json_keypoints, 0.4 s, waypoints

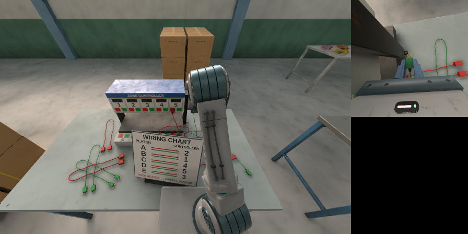R 657 25 185, 46 4 -89, -2 -100 -6, 19. Base. Camera 5 152 766, 71 1 -70, 1 -100 0
{"arm": {"points": [602.4, 20.3, 291.2, 657.7, 44.7, 185.8, 656.8, 5.9, 183.4]}, "base": [0.0, 0.0, 0.000]}

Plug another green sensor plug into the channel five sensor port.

{"arm": {"points": [494.0, 124.6, 336.7, 561.0, 136.6, 237.4, 561.4, 116.6, 237.2]}}
